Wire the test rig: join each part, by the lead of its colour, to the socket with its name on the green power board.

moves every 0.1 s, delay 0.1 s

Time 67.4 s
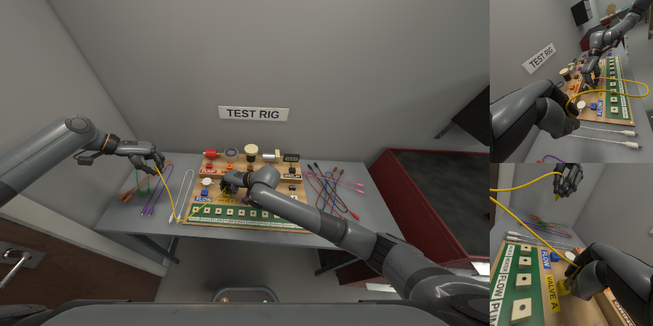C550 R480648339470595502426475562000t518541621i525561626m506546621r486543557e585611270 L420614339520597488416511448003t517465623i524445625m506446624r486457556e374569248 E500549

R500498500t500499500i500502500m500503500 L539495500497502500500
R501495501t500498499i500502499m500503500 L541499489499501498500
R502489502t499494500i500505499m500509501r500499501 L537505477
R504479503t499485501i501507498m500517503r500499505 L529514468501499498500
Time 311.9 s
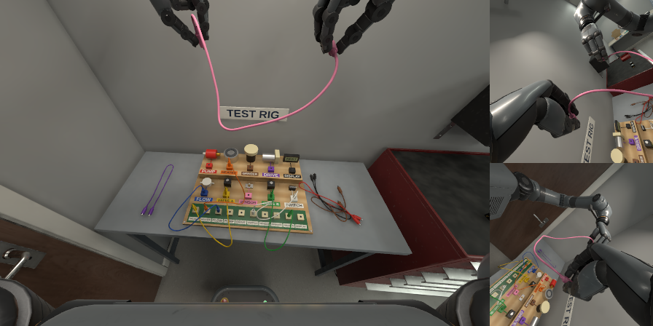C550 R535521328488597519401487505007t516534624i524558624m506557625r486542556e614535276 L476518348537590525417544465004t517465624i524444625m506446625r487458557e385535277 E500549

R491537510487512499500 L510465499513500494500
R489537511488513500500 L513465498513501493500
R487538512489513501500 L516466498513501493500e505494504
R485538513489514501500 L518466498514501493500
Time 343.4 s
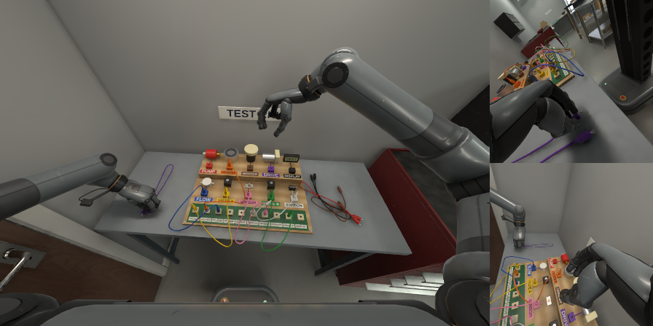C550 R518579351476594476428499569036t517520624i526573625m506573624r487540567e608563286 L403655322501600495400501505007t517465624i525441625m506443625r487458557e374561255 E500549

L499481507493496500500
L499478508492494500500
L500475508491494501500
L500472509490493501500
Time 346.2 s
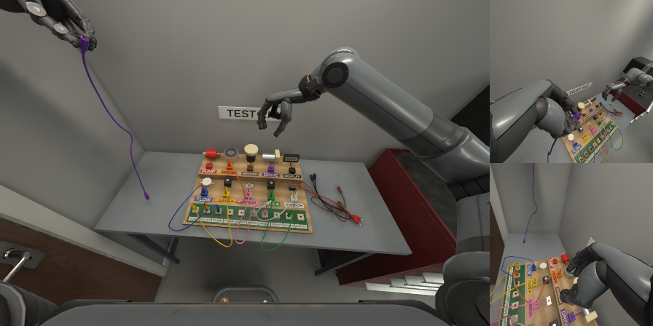C550 R518579351476594476428499569036t517520624i526573625m506573624r487540567e608563286 L415523350562568461459485410007t516465623i525441624m506443625r486457556e383530270 E500549

L519453497500492494500
L521454495500492494500
L524455494500492494500
L527458493500493495500
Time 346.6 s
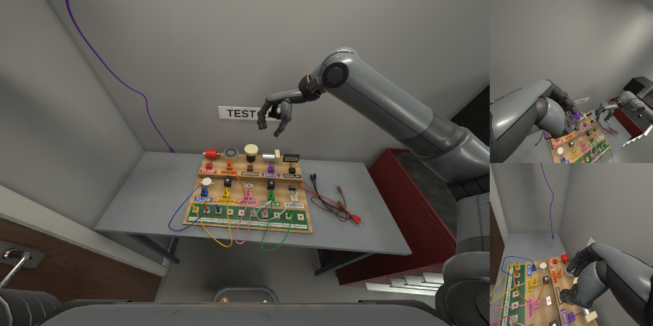C550 R518579351476594476428499569036t517520624i526573625m506573624r487540567e608563286 L424499349574561470472488405007t516465623i525441624m506443625r486457556e385525270 E500549

L530460492501493495500
L533463491501493495500
L536465490501493495500
L538468490501493496500e505488499
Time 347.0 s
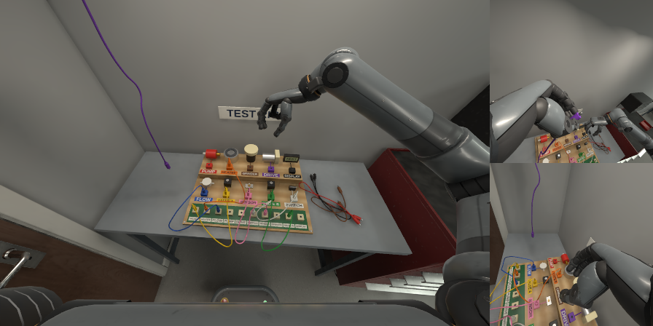C550 R518579351476594476428499569036t517520624i526573625m506573624r487540567e608563286 L438482346580556479481491402007t516465623i525441624m506443625r486457556e387521271 E500549

L540471490501493496500e506486500
L542474490501493496500e506489501
L544476490501493495500e507490503
L545479491501494495500e508490503
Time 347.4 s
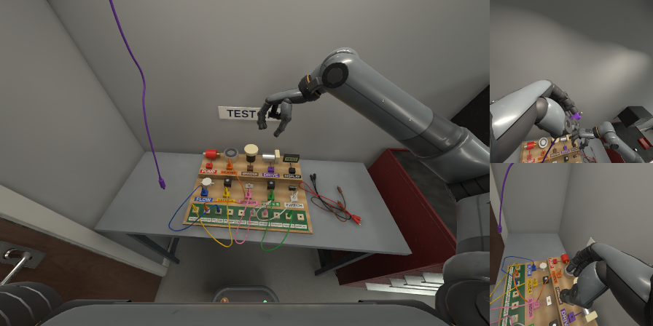C550 R518579351476594476428499569036t517520624i526573625m506573624r487540567e608563286 L456469342585551488491493401007t516465623i525441624m506443625r486457556e390516271 E500549

L545482491502494495500
L542485492502494495500
L540487493502494495500
L537489493502495496500
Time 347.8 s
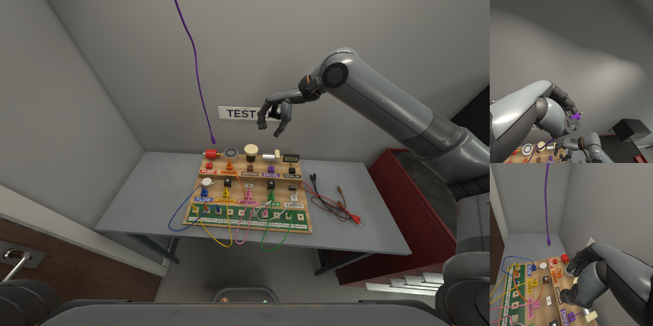C550 R518579351476594476428499569036t517520624i526573625m506573624r487540567e608563286 L473462339589546496498495400007t516465623i525441624m506443625r486457556e393512273 E500549

L534491494501496496500
L531492495501496496500
L528494496502496496500
L524495496502497496500e507493501
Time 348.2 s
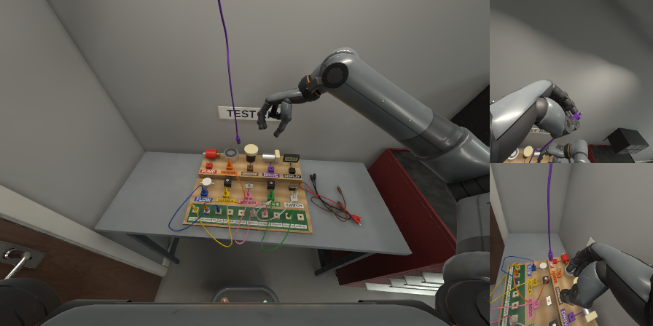C550 R518579351476594476428499569036t517520624i526573625m506573624r487540567e608563286 L490457337592540504506497400007t516465623i525441624m506443625r486457556e398508276 E500549

L520496497501498497500
L517496497501498497500
L515498498501498497500
L511498499501499498500
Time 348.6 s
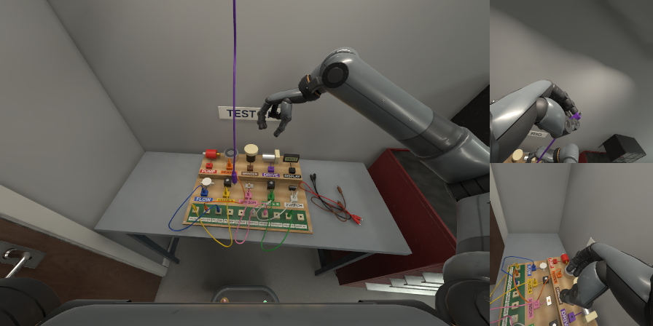C550 R518579351476594476428499569036t517520624i526573625m506573624r487540567e608563286 L498456336593536508509498400007t516465623i525441624m506443625r486457556e401506277 E500549

L507499499501499499500
hold
Lt501486496m500509496
hold
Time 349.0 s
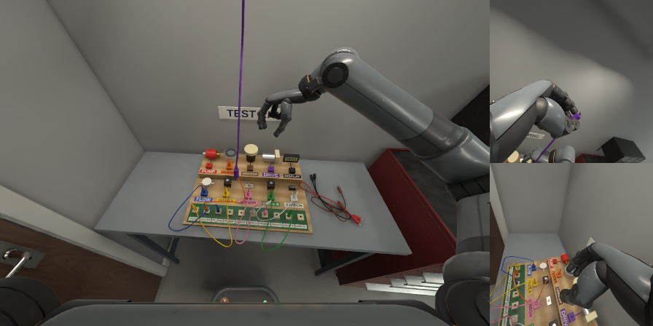C550 R518579351476594476428499569036t517520624i526573625m506573624r487540567e608563286 L502455336593534510511499401007t516465623i525441624m506443625r486457556e402505277 E500549

L500500500
hold
hold
hold
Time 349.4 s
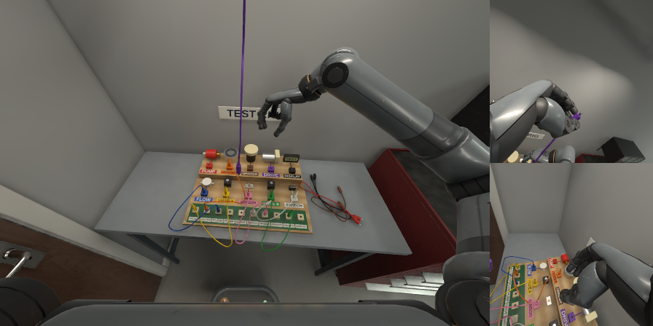C550 R518579351476594476428499569036t517520624i526573625m506573624r487540567e608563286 L502455336593534510511499401007t516466624i525442624m506443625r486457556e402505277 E500549

hold
R494501490498500501500
R487503480496500502500
R482503472495500502500
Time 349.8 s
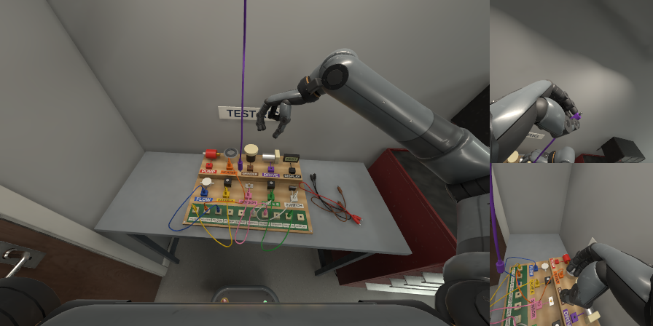C550 R516579348475593474428500569036t517520624i526573625m506573624r487540567e608564285 L502455336593534510511499401007t516466624i525442624m506443625r486457556e402505277 E500549

R480503469495499503500
R481503471495499503500
R484502476496500503500
R491502486
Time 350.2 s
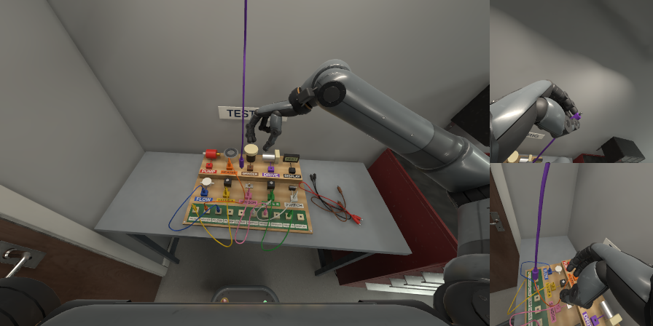C550 R508580336472590468427502569037t517520624i526573625m506573624r487540567e609566284 L502455336593534510511499401007t516466624i525442624m506443625r486457556e402505278 E500549

R498501496499500500500
hold
hold
hold
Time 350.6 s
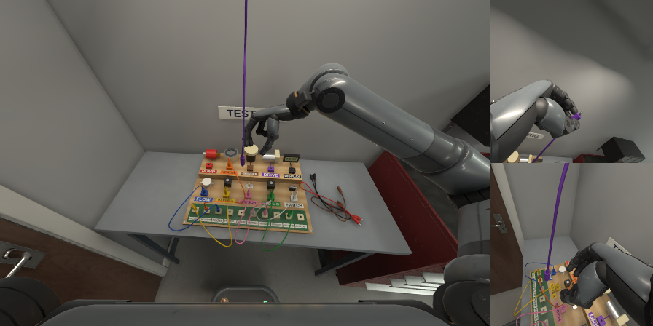C550 R507581334471590466427502569037t517520624i526573625m506573624r487540567e609566283 L502455336593534510511499401007t516466624i525442624m506443625r486457556e402505278 E500549

hold
hold
hold
hold
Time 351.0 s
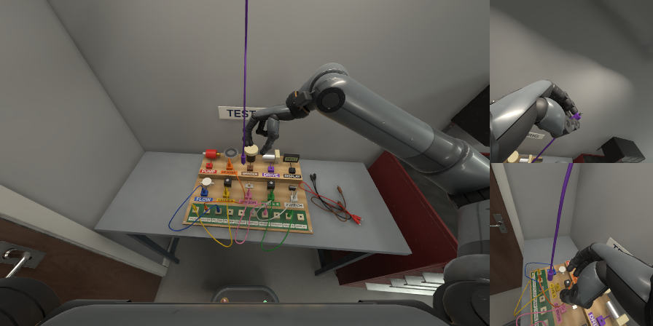C550 R507581334471590466427503569037t517520624i526573625m506573624r487540567e609566284 L502455336593534510511499401007t516466624i525442624m506443625r486457556e402505278 E500549

hold
R496501500502500499500
R493502500504500499500
R492503501505500498500
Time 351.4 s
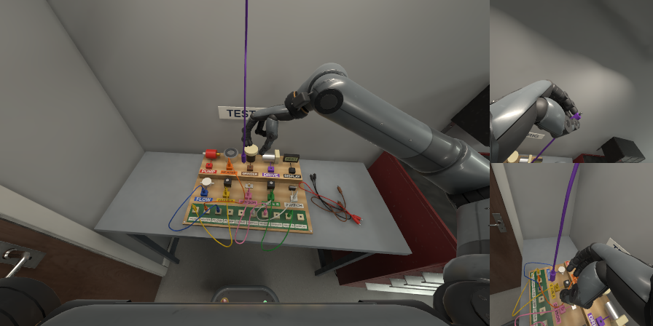C550 R506581334472590467427502569037t517520624i526573625m506573624r487540567e609566284 L502455336593534510511499401007t516466624i525442624m506443625r486457556e402505277 E500549

R493504501505500498500
R495502500
hold
hold
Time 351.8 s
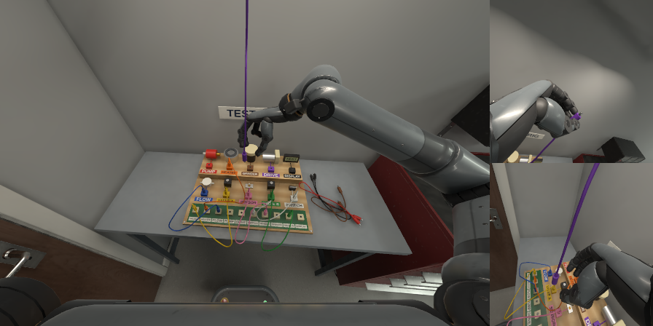C550 R504582334474593473427499569037t517520624i526573625m506573624r487540567e608566285 L502455336593534510511499401007t516466624i525442624m506443625r486457556e402505277 E500549

hold
Li500505498m500509495
hold
hold
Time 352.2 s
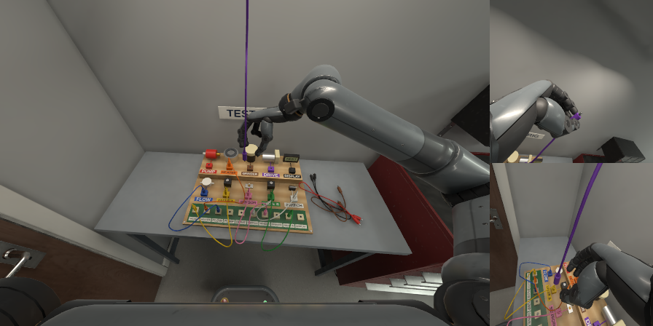C550 R503582334474593473427499569037t517520624i526573625m506573624r487540567e607566285 L502455336593534510511499401007t516466624i525442624m506443625r486457556e402505278 E500549

hold
hold
R495501495502501498500t500502500i500499500
R489502490504501496500t500506500i500495500m500496500
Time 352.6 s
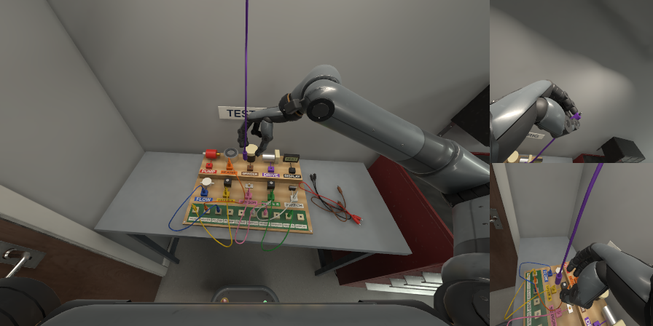C550 R504582334474593473427499569037t517520624i526573625m506573624r487540567e608566285 L502455336593534510511499401007t516466624i525442624m506443624r486457556e402505278 E500549

R489501490
R492500493t500505500i500495500m500496500
Rt500504500i500495500m500496500
R500500501t500504500i500495500m500496500
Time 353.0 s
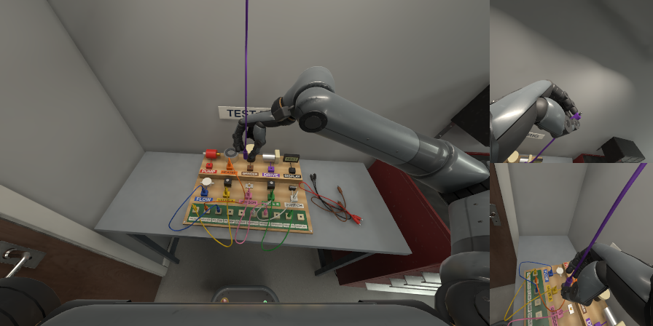C550 R500583331477594476428500569026t517526624i525568625m506569624r487540567e606566287 L502455336593534510511499401007t516466624i525442624m506443624r486457556e402505278 E500549

R502500502i500495500m500496500
R501500502t500504500i500495500m500496500
Rt500504500i500495500m500496500
Rt500504500i500495500m500496500
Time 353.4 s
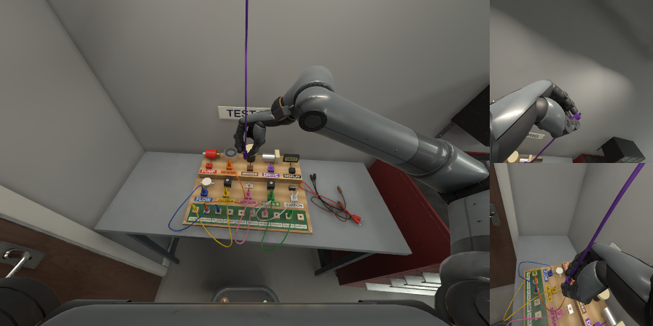C550 R500583331477594476428500569017t517530624i525563625m506565624r487540567e606566287 L502455336593534510511499401007t516466624i525442624m506443624r486457556e402505277 E500549

R500500500t500504500i500495500m500496500
Rt500504500i500495500m500496500
Rt500499500i500499500m500495500
Rm500495500
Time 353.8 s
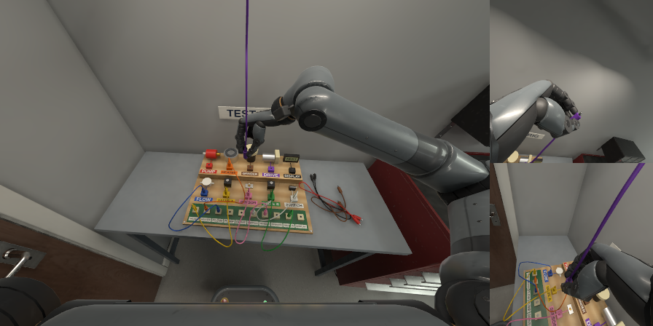C550 R500583332477594476428500569009t517533624i524558625m506559624r487540567e606566287 L502455336593534510511499401007t516466624i525442624m506443624r486457556e402505277 E500549

Rm500495500
R502497501m500495500 L497502499500502501500
R505493503501499500500t500504499i500497499m500500499 L494506498501504502500
R510488505501498500500t501511497i500494498m500498498r500500498 L490511497502507504500
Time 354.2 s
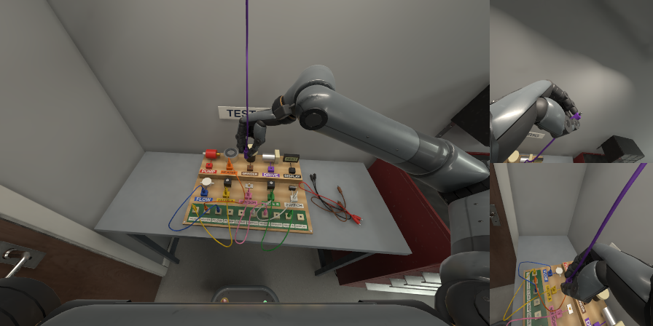C550 R500582332477594476428499569008t517531624i524558625m506553625r487540567e606566287 L501456335593535508509500400007t516466624i525442624m506443624r486457556e402505278 E500549

R513483507501497500500t501513497i499493498m500497498r500500497 L487515495502510506500
R517478508502496501500t501511497m500496498r500500497 L483520495503513508500
R519474508503496501500r500500497 L480523494504515509500
R521473507504497501500i499492497r500500497 L479525493504516510500
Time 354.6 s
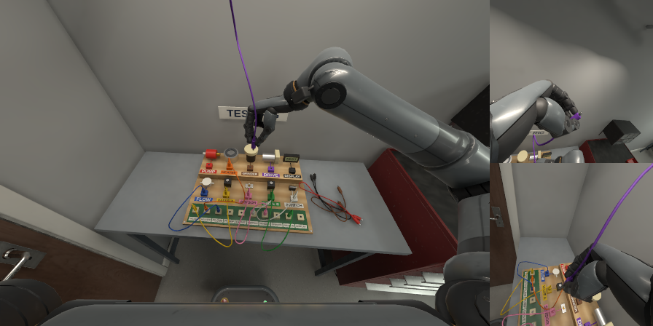C550 R507574335477595478425497566004t517535623i524557625m506554624r487540564e608563285 L495464333590544495492504400007t516466624i525442624m506443624r486457556e397510277 E500549

R521473505505497501500t501510497r500500497 L480525492504516510500
R521474504506497502500r500500497 L482525493504516509500e491511498
R521473504507498502500t502511496r500500497 L482526493504517509500e492511498
R520473503508499501500t502513496m500496498 L483526493505517509500
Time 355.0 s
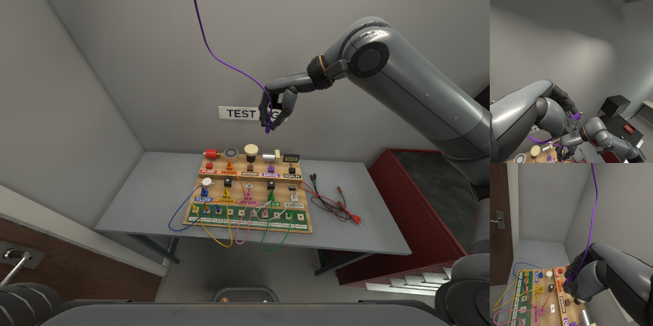C550 R516562338475596485422489562004t516535623i524557625m506553623r487540560e611559282 L486476329580556478468508406007t516466624i525442624m506443624r486457556e392517276 E500549

R519473503508499501500r500501498 L484527494505516509500
R517472503508499502500e507491491 L485527494505516508500
R516472503509499503500m500495498r500501499e507491490 L486528494506516508500e496511502
R515470503510499503500t502513496i499491497r500501499 L488530494506517508500e495509500
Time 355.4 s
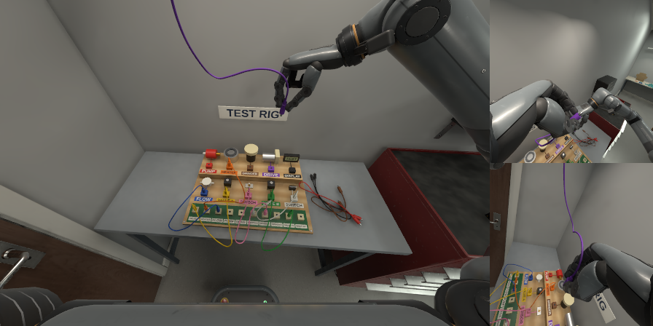C550 R524549340473596497422480559004t517535623i524557625m506553623r487541558e615555278 L478487326565568465445510417007t516466624i525442624m506443624r486457556e390521276 E500549

R514469503510500502500r500501499 L489530493506517507500e496509501
R512469503511500502500t502514496r500501499 L490532494507516507500
R510468504511500503500 L492533495508516507500
R508467504512500504500t502515495m500495497 L495534495508516506500
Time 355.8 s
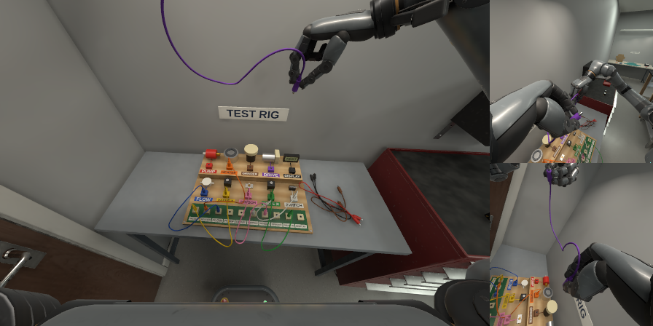C550 R529536342469594512422467554003t517535623i524557625m506553624r486542557e617553275 L473502323547578459425511434007t516466624i525442624m506443624r486457556e388526276 E500549

R505467503512500504500i499490496m500494497 L497535495508516505500
R502466503513500504500t502515495 L499536495509516505500
R499465503513500503500 L502536495510516505500e498510502
R496464502513499504500 L506537497510515504500e499509503
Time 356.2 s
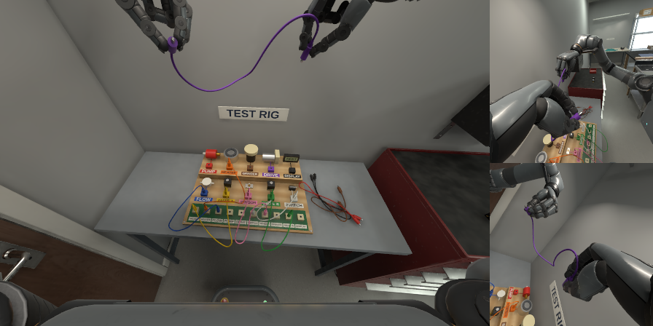C550 R531521344464588530424454546003t517536623i524558625m506553624r486542556e617551275 L471518321531586460411512456007t516466624i525442624m506443624r486457556e386532277 E500549

R493464502514499504500 L509538498510515504500
R490464502514500504500 L512538499510515504500
R487464502514500505500 L516539500510515503500
R484464502514499505500 L519539501511515503500
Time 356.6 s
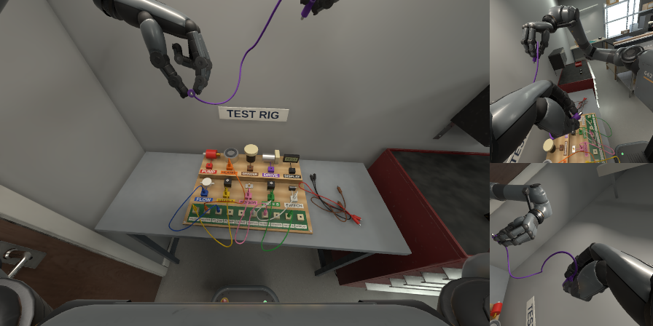C550 R527505345459578547427441535003t517536623i524558625m506553624r486542556e614548278 L475535320518593469403511479007t516466624i525442624m506443624r486457556e387538280 E500549

R481463501514499505500 L521539502511516503500
R479464500514499505500 L523537503511516502500e512512516
R477465500514499505500e488490513 L525538503510515502500e514512517
R476465500514499505500 L527538503510515503500e518513520
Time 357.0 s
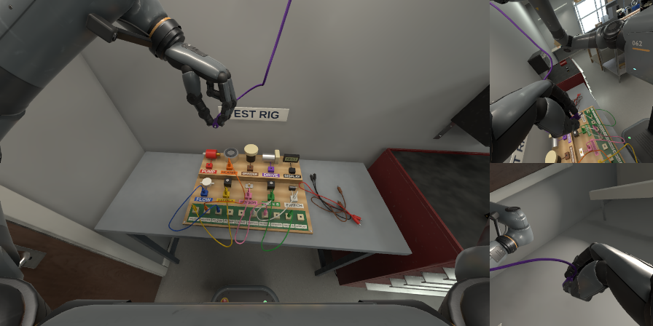C550 R519489346453564561431430520003t517536623i524557625m506553624r486542556e609544285 L485552322508598481401509505007t516466624i525442624m506443624r486457556e391544287 E500549

R476466500514500505500 L527536504510515503500e519513518
R478470500513500505500 L525533504510513502500e518512517
R481475500511499504500 L521527504508511501500e516510514
R486481499508499503500 L515518502506508501500
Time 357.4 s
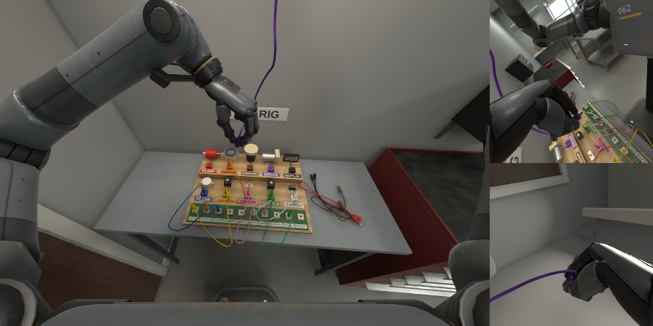C550 R509474346449547571436423505003t517536623i524557625m506553624r486542556e603540291 L496568324501600494404503526007t516466624i525442624m506443624r486457556e399550295 E500549

R491489499505500502500 L509513501504505501500
R495493499 L505505500
Lt501485495i500504499m500508497
hold
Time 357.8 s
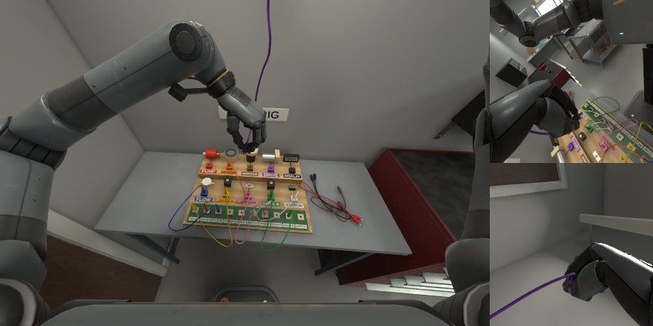C550 R505469346447542574438422500003t517536623i524557625m506553624r486542556e599538294 L499572325500600499406500533007t516466624i525442624m506444624r486457556e403551298 E500549

hold
Lt500489497i500504499m500506497
Lt500496499i500502500m500502499
Lt500501500i500499500m500500499
